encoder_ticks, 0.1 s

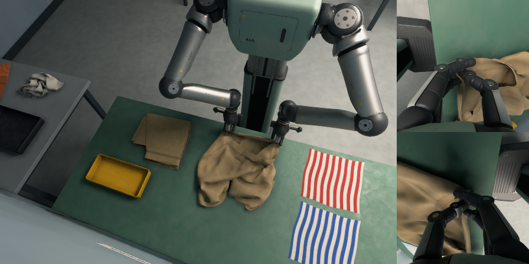R joints 62 17 -129 115 -58 -59 4, 269 -96 33, 26 0 -96, -96 -2 -26, 0, tips 0 1 141, 23 -8 141, 0 17 148, -23 6 144. L joints 58 36 -128 121 -38 -63 -24, 261 159 34, 26 0 -97, 97 1 26, 0, tips 0 -1 140, 23 14 139, 0 -14 150, -23 -6 144. Torso joints 914. Base. Camera 911 98 1280, -41 -25 -88, -35 93 -10
2749,2243,585,3356,1384,1377,2099,0,0,1,141,23,-8,141,0,17,148,-23,6,144,2711,2460,596,3422,1614,1330,1780,0,0,-1,140,23,14,139,0,-14,150,-23,-6,144,914,0,0,2048

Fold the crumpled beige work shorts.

2748,2245,583,3355,1383,1377,2099,40,0,-31,145,23,26,146,0,30,146,-23,28,146,2711,2461,594,3421,1614,1330,1778,0,0,-16,130,23,13,139,0,12,138,-23,0,141,914,0,0,2048
